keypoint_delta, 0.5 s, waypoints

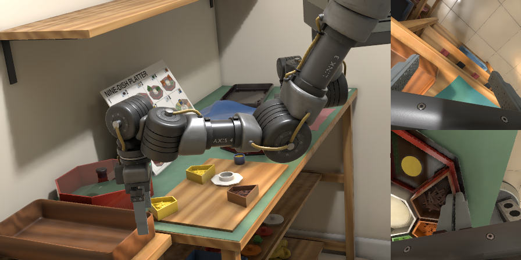R 255 658 1899, 0 100 0, 99 0 -14, 2. L -159 539 1117, 0 100 0, 2 0 -100, 110. Base. Camera 695, -3 31 95, 99 10 0

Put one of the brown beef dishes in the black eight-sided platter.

R500500500483500502517500498 L500500500 B500500500
